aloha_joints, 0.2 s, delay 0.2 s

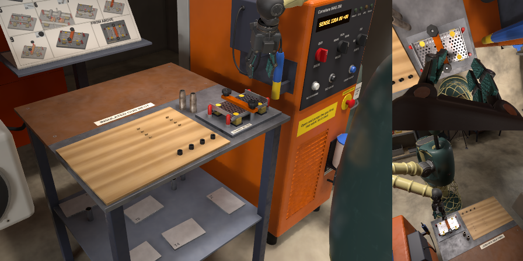R joints 170 53 11 130 -76 -68 99, 556 -409 180, 15 -18 -97, -80 -60 -1, 56. Torso joints 576. Camera 124 692 646, 45 -73 -52, -85 -52 -1
[2.964, 0.928, 0.190, 2.264, -1.329, -1.181, 1.734, 0.50, 0.576]

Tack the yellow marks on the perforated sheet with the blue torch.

[2.910, 0.779, 0.156, 2.227, -1.417, -1.305, 2.264, 0.50, 0.576]
